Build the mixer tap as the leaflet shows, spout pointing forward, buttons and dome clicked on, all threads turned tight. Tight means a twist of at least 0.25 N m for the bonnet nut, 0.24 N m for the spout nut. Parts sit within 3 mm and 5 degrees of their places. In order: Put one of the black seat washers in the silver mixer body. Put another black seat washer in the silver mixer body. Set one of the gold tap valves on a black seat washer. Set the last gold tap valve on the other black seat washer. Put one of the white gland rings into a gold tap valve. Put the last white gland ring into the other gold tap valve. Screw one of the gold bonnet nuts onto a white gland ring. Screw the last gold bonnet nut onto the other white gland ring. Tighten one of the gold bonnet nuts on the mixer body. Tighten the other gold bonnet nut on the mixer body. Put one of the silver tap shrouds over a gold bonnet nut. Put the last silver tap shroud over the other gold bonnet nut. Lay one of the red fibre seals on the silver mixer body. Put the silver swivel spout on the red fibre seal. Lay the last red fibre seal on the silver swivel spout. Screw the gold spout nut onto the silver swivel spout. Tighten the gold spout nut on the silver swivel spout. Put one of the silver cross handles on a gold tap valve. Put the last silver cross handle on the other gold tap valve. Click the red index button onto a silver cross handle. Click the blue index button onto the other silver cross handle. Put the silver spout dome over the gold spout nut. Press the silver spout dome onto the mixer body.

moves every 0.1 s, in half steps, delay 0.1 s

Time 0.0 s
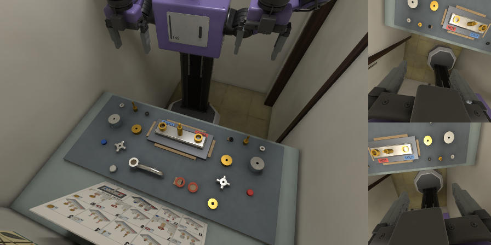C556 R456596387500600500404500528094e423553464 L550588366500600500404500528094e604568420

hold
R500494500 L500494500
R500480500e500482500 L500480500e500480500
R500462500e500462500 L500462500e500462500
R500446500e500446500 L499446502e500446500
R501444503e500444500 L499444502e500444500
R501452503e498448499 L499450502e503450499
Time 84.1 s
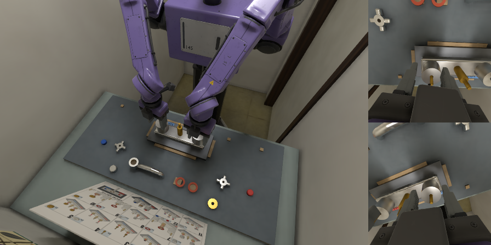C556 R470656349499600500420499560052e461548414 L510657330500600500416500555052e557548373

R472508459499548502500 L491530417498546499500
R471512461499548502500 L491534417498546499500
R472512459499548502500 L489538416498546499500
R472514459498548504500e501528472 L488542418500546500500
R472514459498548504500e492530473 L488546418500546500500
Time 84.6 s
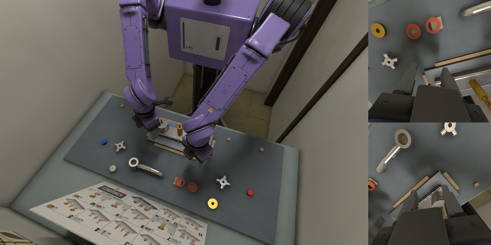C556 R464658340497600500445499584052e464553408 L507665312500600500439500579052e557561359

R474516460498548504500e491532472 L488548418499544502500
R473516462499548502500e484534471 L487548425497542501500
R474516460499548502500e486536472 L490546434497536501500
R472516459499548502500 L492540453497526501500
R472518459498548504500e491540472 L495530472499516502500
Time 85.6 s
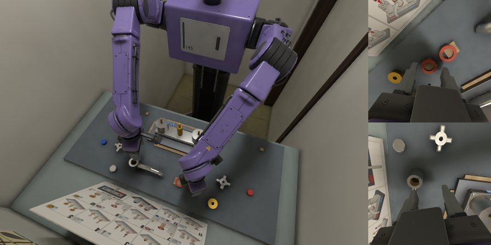C556 R452665324495600502513499599052e459570396 L505677296499600500467500594052e555580349

R476518461498544504500e493554477
R480516467498536504500e487548481
R484512478499528502500
R490506489
hold
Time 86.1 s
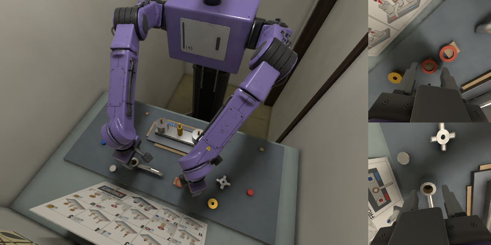C556 R448668317494600503537499593052e457579392 L505677295499600500467500594052e555580349

hold
hold
R501510498499498502500 L500504500
R499522497499496502500 L500508500
R498540499 L501516498
R497550501 L501520498501500498500
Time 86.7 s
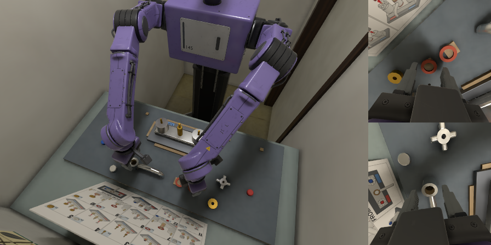C556 R448670317493600503537500593052e458581391 L505677296499600500467500594052e555581349

R497548501 L501520498
R497536501 L500514500
hold
R500508500
hold
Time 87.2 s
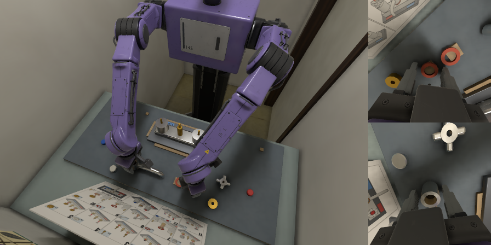C556 R448678317493600503536500593052e457585390 L505681295500600500467500594052e554583348

R500500500500500500476 L500500500500500500478
hold
hold
R500500500
L500500500500500500493
L500500500500500500504
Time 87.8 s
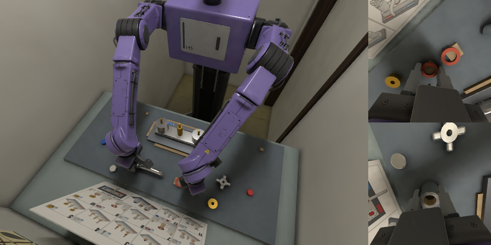C556 R448678317493600503536500593037e457585390 L505681295500600500467500594036e554583348

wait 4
R500488500 L500488500
R503474499 L498472504
R503452499 L497450516500496500500
R504438500500498500500 L493430536500492500500
R503436503500486500500 L487418564500482500500
R502444510501474498500 L481414588500476500500e510406548
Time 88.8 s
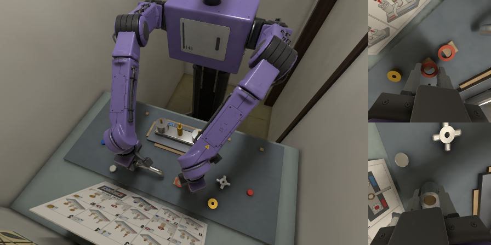C556 R448671317493600503536500593037e458580392 L504672298500600500464500593036e555574352

R499454517501462498500 L476418605500470500500e505404559
R496462518500456496500 L473424617501468498500e501408568
R496466520500454496500 L472430623501466498500
R496470520502452496500 L470434627503464499500
R497470521502452496500 L472440628502464501500
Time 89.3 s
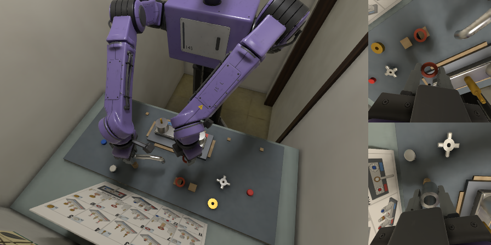C556 R448663320494600501508499600037e455571396 L499656320500600499445501584036e555554366

R497472521501452498500e475468522 L472448623502464501500
R498472519501454498500 L476460614502468501500
R497474521502454496500 L479474598503474499500
R498474519502452496500 L484490572501480498500
R496474520502452496500 L489502545
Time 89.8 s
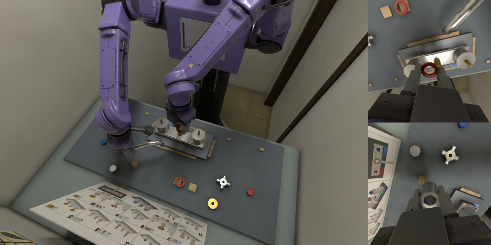C556 R447657324495600500473498596037e451565400 L494647344500600500427500569036e553544381

R496474518502452496500 L495506522500494500500
R496474520502452496500
R497474521502454496500
R497474521502454496500
R497474521502454496500
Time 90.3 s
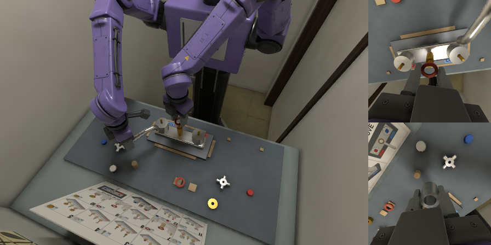C556 R446652328497600499442499581037e445561405 L493647348500600500425500566036e552544383

R497476521502452496500
R498476519501452498500e468490523
R496476520501452498500
R497476521501454498500
R497476521502456496500
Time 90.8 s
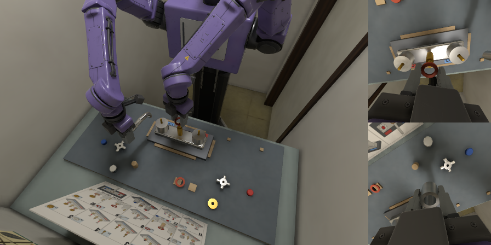C556 R445647332499600499417499556037e439558410 L493647348500600500425500566036e552544383

R499480517502462496500
R499486513503472499500
R499492506503484499500
hold
hold
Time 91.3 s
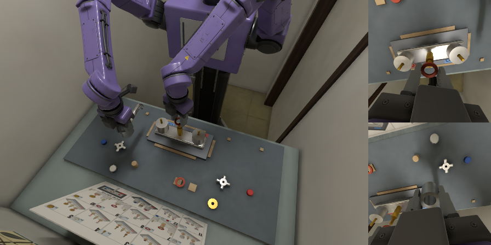C556 R445644335500600500407500536037e436557413 L493647348500600500425500566036e552544383

hold
R499498502500500500500 L501514503
L500528504
L500546504
L499554502
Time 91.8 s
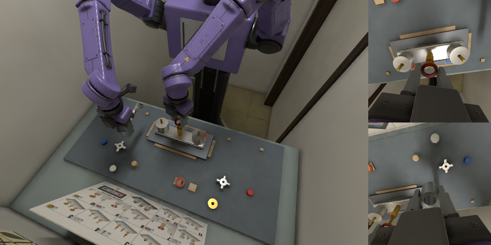C556 R445644335500600500407500536037e436557413 L493650348500600500425500566036e550545382

L500548500
L500540500
L502540501
L502548501
L502560501
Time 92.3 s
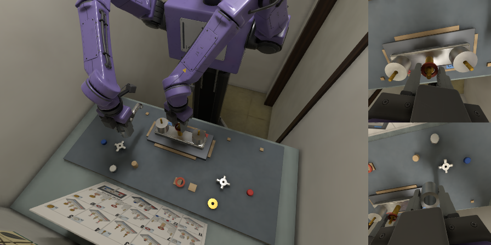C556 R445644335500600500407500536037e436557413 L493659348500600499425500566036e546549380

L502572501
L502568501e476534474
L500550500e487528475
L499534502e495520476
L502528501e495518481
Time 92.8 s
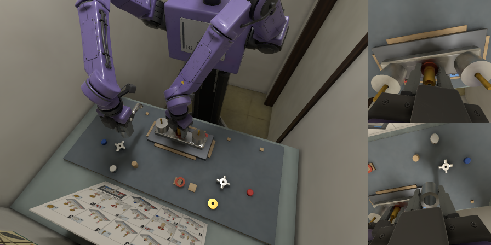C556 R445644335500600500407500536037e436557413 L493671348500600500425500566036e543554375

L500522500
hold
hold
hold
hold
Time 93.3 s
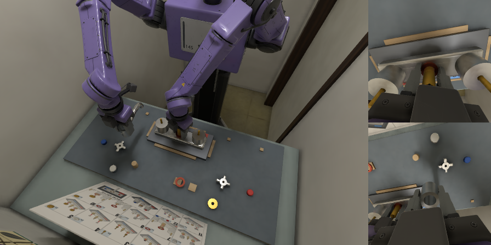C556 R445644336500600500407500536037e436557413 L493672348500600500425500566036e543555374

L502508501
L501500503501498498510
L501498503
hold
L499498502500500500500
L499496502
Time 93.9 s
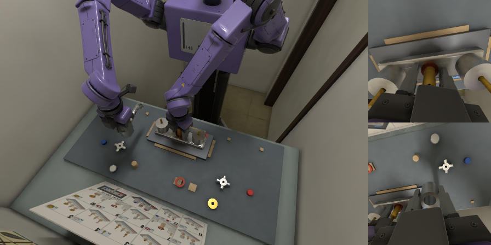C556 R445644335500600500407500536037e436557413 L493672349500600500424500565046e543554374

L500486500
L500472500
L500446500
L500426500
L502422496
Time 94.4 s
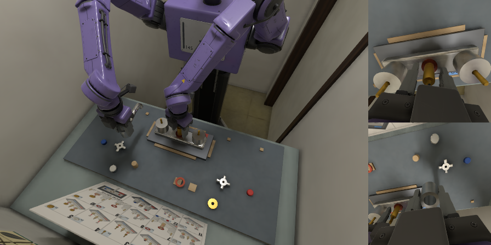C556 R445644335500600500407500536037e436557413 L493664348500600500424500566046e546551376

L501434487500498500506
L502458461500492500500
R502498501 L501482433500486500500
R504490500 L501510402500480500500
R512482503 L501530383500474500500
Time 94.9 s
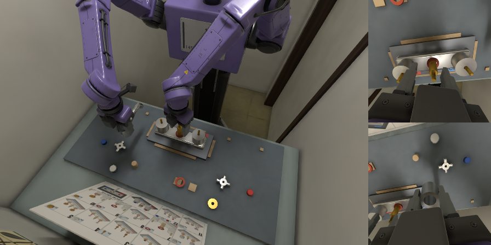C556 R445643335500600500407500536037e436557413 L493656339500600500420500561052e550550375

R537474510 L502546372500472500500
R564472517 L503554370500472500500
R594480524 L503562374500474500500
R613490530e545474507 L502564381497476501500
R625502533e549478502 L502564396497478501500
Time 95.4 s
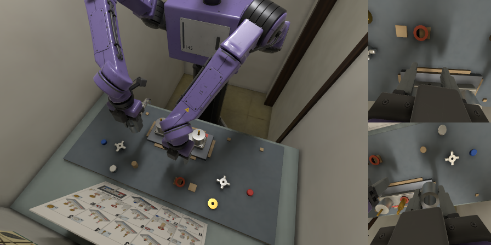C556 R459639339500600500407500536037e442552415 L493667313500600501410500544052e545567361

R627508534e553482499 L502558416497482501500
R623512534e556484496 L502548442497488501500
R616516534e557488494 L500534465497492501500
R603516530e552492492 L498520484
R587514525e544496493
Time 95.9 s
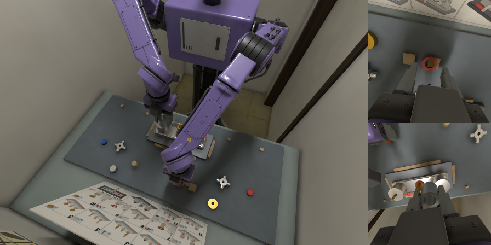C556 R484642345500600500407500536037e454549414 L493676301500600501407500536052e543581355

R562510518e531500494
R541508511
R521504507 L500500500
hold
hold
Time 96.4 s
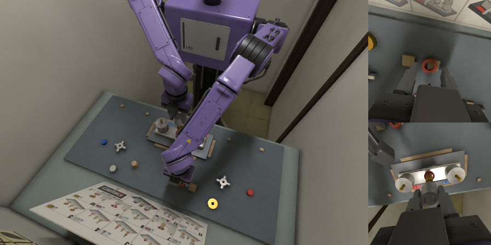C556 R493644348500600500407500536037e459548413 L493677301500600500406500535052e543581355

hold
hold
R500510500 L500508500
R502524501 L499516497
R501542503 L499524497
R501552503 L499522497
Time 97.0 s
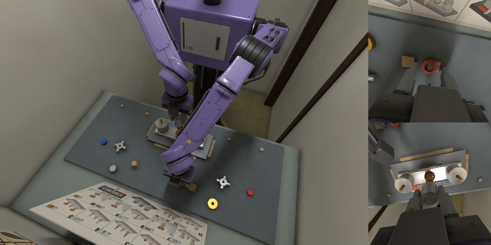C556 R493647348500600500407500536037e459549412 L493678300500600500406500535052e543583355

R499546502 L500516500
R500536500
R500532500
R500536500
R500548500
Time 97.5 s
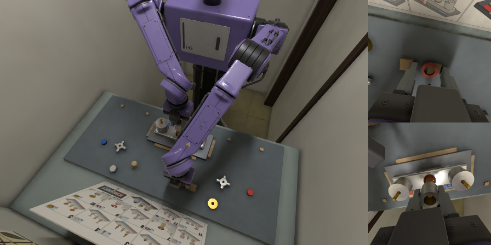C556 R493656348500600500407500536037e461553409 L493680300500600500406500535052e542584354

R500558500
R499552502
R500538500
R500520500
hold
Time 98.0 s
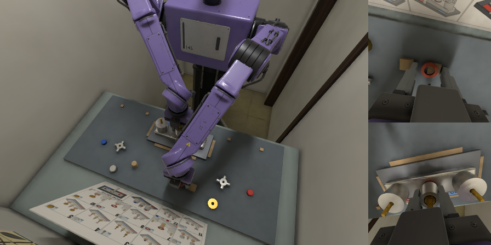C556 R493666348500600500407500536037e462557405 L493681300500600500406500535052e542584354

hold
L500500500500500500477
hold
hold
hold
hold
L500500500500500500504
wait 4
R500500500500500500510
R500500500500500500509
hold
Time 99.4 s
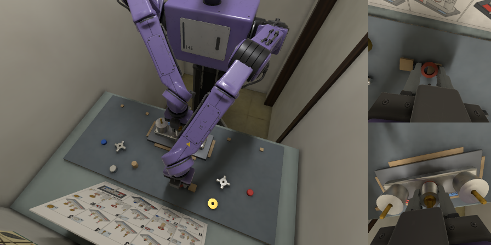C556 R493666348500600500407500536037e463557405 L493680300500600500406500535036e542584354

hold
hold
hold
R499494502
R499482502
R500460500e489484515
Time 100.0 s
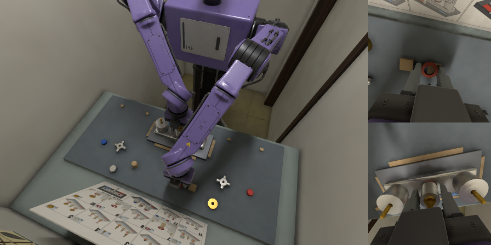C556 R493665348500600500407500536046e462556405 L493680300500600500406500535036e542584354

R498434499e482474525
R486420498500500500523e476470531 L500494500
R467420496e468470534 L499484502
R436440492e457480529 L500466509
R406464485e443494521 L498446523
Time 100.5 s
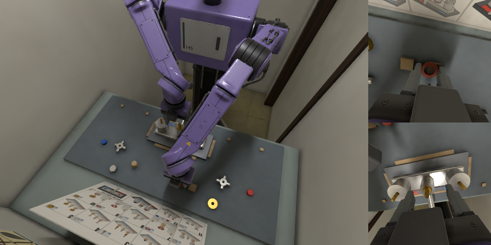C556 R488651347500600500407500536069e457551411 L493678300500600500406500535036e543582355

R382490481e436506511 L500430546
R371514480e433518503 L497420571
R367530481e434526497 L499418591
R368542481e435534493 L500420605
R371550480e439540491 L502424610
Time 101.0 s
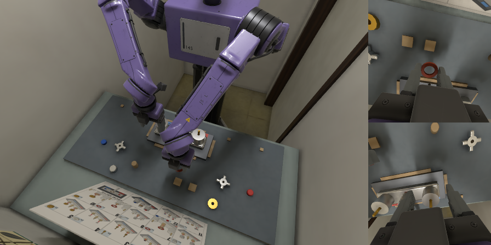C556 R462653343501600500407501536069e443554412 L493663314499600499406500535036e545563364

R375556480e442546488 L500430614
R379562482e446552485 L500436614
R384566482e450556485 L500442614e523436567
R395568485e454556484 L501450607
R412564487e463554484 L500462594
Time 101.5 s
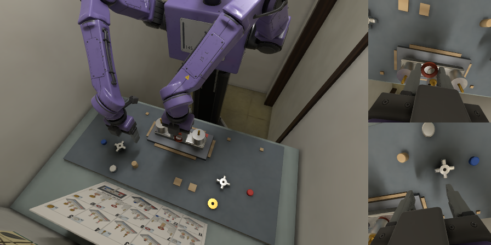C556 R437666339501600500407501536069e431565409 L493649338499600499406500535036e550547379

R437554490499500502500e475544487 L501478572
R461542494 L500494550
R480528496 L501502529503500499500
hold
hold
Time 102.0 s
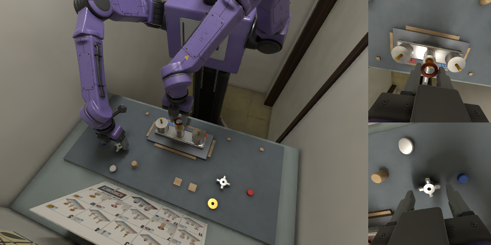C556 R428674338500600500407500536069e428572407 L493647348500600500406500535036e551544385

hold
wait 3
L502512501
L502526501
L502544501e488516482
L500552500e489520471
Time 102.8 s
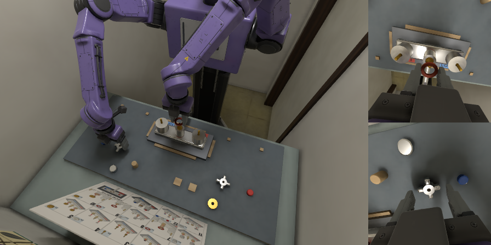C556 R428674338500600500407500536069e428572407 L493650348500600500406500535036e550545383

L499550502e491520472
L500538500e491516481
L500530500e491512490
L500526500e490510493
L499524502e490510493
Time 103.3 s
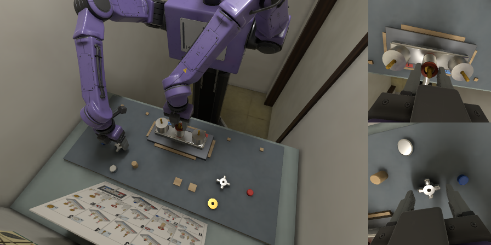C556 R428675338500600500407500536069e428572407 L493659348500600500406500535036e548548379

L501522503
L502522501
L502522501
hold
hold
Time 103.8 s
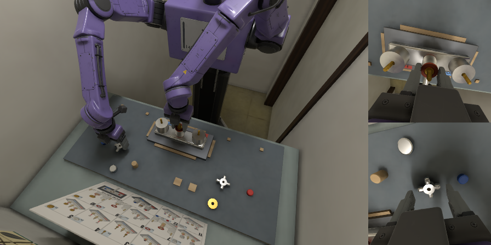C556 R428674338500600500407500536069e428572407 L493660348500600500406500535036e547549379

L500508500
L500500500501500498510
hold
L500498500
hold
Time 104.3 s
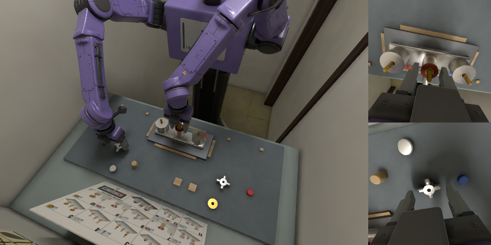C556 R428675338500600500407500536069e428572407 L493660348500600500406500535046e547549379

L501494503
L501488503
L500478500
L502460496
L504448491500500500504
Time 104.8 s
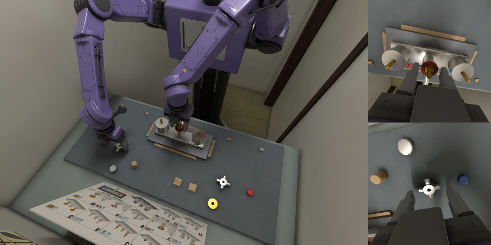C556 R428675338500600500407500536069e428572407 L493656348500600500406500535046e548547380

L512450473500496500500
L522460451500492500500
L535482421500486500500
L543500401500484500500
L549518388500482500500
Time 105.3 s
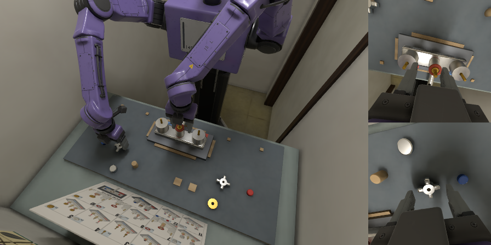C556 R428674338500600500407500536069e428572407 L498649337500600500404500529050e553546377

L553526385500480500500
L553534385500480500500
L552538387500480500500
L550544386498482499500
L549548388498482499500
